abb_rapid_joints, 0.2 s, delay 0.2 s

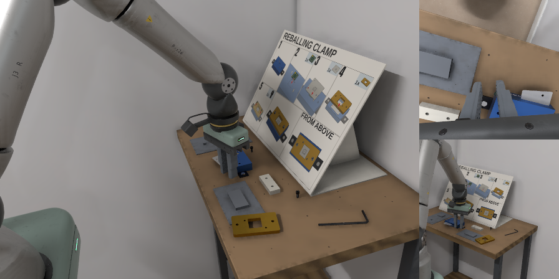R joints -31 32 -12 107 10 42 -8, 502 186 26, 0 1 -100, -36 93 1, 20. Torso joints 488. Camera 332 -482 482, 17 86 -47, 96 -25 -11
MoveAbsJ [-31.3,32.0,-12.2,106.8,10.1,42.2,-7.9], vmax, fine, tool0;
g_MoveTo 19.6;
Set_torso [488.1];

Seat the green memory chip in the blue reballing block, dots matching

MoveAbsJ [-27.1,31.7,-6.2,106.1,4.7,42.7,-27.1], vmax, fine, tool0;
